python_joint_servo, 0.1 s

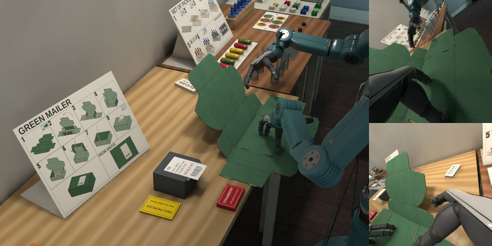R joints 38 26 -16 66 84 -76 18, 528 -179 948, -37 83 -42, 90 21 -37, 96, tips 15 -12 123, 22 106 124, 4 106 125. L joints 33 36 -59 113 33 -60 12, 404 82 866, 4 3 -100, -65 76 0, 96, tips 15 12 123, 22 -98 126, 4 -106 125. Torso joints 372. Base. Camera 69 1526 1912, 35 -76 -55, -91 -42 0
right.servo_j([0.661, 0.462, -0.280, 1.148, 1.471, -1.329, 0.321])
right.gripper.move(0.096)
right.move_thumb(0.015, -0.012, 0.123)
right.move_index(0.022, 0.106, 0.124)
right.move_middle(0.004, 0.106, 0.125)
left.servo_j([0.584, 0.633, -1.024, 1.978, 0.577, -1.048, 0.214])
left.gripper.move(0.096)
left.move_thumb(0.015, 0.012, 0.123)
left.move_index(0.022, -0.098, 0.126)
left.move_middle(0.004, -0.106, 0.125)
torso.move(0.372)
base.move(0.000, 0.000, 0.000)

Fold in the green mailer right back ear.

right.servo_j([0.602, 0.478, -0.310, 1.205, 1.415, -1.297, 0.287])
right.move_index(0.022, 0.105, 0.125)
left.servo_j([0.597, 0.631, -1.022, 1.944, 0.647, -1.046, 0.193])
left.move_index(0.021, -0.093, 0.128)
left.move_middle(0.004, -0.107, 0.125)
